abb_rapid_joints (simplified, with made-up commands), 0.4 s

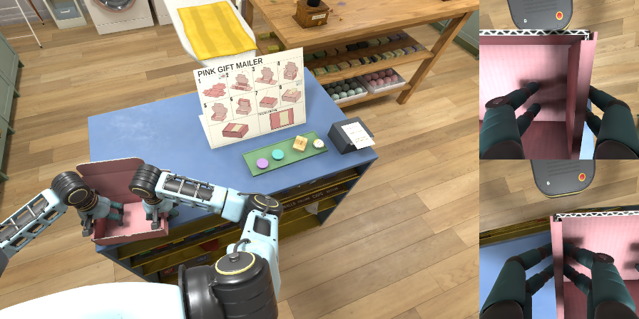R joints 39 28 -62 107 48 -100 -19, 398 -81 827, 0 0 -100, 14 99 0, 3, tips 19 -10 128, 19 9 127, -19 10 127, -19 -9 128. L joints 42 29 -62 100 51 -95 -39, 432 99 817, 0 -2 -100, 12 99 -2, 58, tips 18 36 131, 19 -38 131, -19 -37 131, -19 36 131. Torso joints 710. Base. Camera 26 -212 1627, 53 -17 -83, -27 -96 2
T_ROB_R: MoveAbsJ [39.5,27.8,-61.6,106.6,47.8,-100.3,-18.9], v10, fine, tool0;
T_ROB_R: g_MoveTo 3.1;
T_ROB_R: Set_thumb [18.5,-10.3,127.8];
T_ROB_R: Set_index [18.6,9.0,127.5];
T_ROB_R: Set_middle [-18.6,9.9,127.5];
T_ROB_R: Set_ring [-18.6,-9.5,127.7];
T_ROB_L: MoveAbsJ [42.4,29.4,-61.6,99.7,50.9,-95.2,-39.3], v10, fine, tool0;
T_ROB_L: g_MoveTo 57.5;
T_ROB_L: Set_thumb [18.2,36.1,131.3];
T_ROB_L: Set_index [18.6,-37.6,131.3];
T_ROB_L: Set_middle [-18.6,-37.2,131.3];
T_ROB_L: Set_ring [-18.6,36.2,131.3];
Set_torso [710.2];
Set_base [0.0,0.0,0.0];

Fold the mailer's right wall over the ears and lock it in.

T_ROB_R: MoveAbsJ [39.4,27.8,-61.5,107.0,47.7,-100.3,-18.7], v10, fine, tool0;
T_ROB_R: g_MoveTo 12.2;
T_ROB_R: Set_thumb [18.5,-14.7,127.9];
T_ROB_R: Set_index [18.6,13.8,127.9];
T_ROB_R: Set_middle [-18.6,14.9,127.8];
T_ROB_R: Set_ring [-18.6,-13.8,127.8];
T_ROB_L: MoveAbsJ [42.4,30.2,-61.9,102.8,50.6,-97.5,-37.2], v40, fine, tool0;
T_ROB_L: g_MoveTo 36.2;
T_ROB_L: Set_thumb [19.2,30.7,131.4];
T_ROB_L: Set_index [18.6,-21.2,131.6];
T_ROB_L: Set_middle [-18.6,-25.3,131.5];
T_ROB_L: Set_ring [-18.6,31.3,130.5];
Set_base [0.1,-0.1,0.0];
